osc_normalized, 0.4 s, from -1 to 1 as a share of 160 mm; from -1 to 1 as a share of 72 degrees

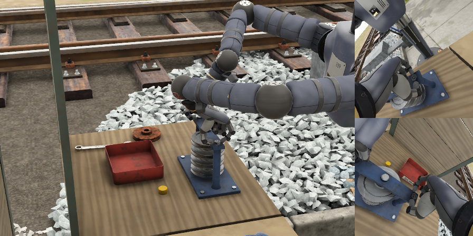R 533 -108 166, -1 0 -100, 98 21 -1, 14, tips 19 26 107, 23 65 109, 7 45 64, -10 42 56, -22 42 51. L 496 77 167, 0 1 -100, 98 22 0, 14, tips 19 -26 107, 17 -66 108, 7 -44 63, -10 -43 56, -22 -42 51. Base. Camera 715 1505 929, -6 -90 -42, -100 7 -1

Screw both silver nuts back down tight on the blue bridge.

[0.001, 0.005, -0.002, 0.003, 0.002, 0.429, 0.60, -0.005, 0.011, -0.006, -0.023, -0.006, -0.008, 0.000, -0.002, 0.035, 0.001, 0.001, 0.029, 0.006, -0.008, 0.042, 0.008, 0.003, 0.003, -0.001, 0.002, 0.427, 0.60, -0.006, -0.008, 0.001, 0.000, 0.000, 0.000, 0.000, -0.001, 0.048, 0.001, 0.017, 0.040, 0.005, 0.010, 0.042, 0.000, 0.000, 0.000]
